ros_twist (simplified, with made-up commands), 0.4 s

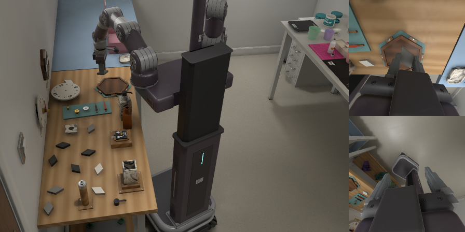R 246 -365 276, 0 0 -100, -68 -73 0, 94. L 559 196 112, 0 0 -100, 85 -53 0, 35. Base. Camera -1195 862 1336, 63 -43 -64, -53 -85 5

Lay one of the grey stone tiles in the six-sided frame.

right_twist: {linear: {x: 0.000, y: -0.001, z: 0.000}, angular: {x: 0.00, y: 0.00, z: 0.00}}
right_gripper: {position: 0.094}
left_twist: {linear: {x: 0.000, y: 0.000, z: 0.000}, angular: {x: 0.00, y: 0.00, z: 0.00}}
left_gripper: {position: 0.027}
cmd_vel: {linear: {x: 0.003, y: 0.020}, angular: {z: -0.113}}
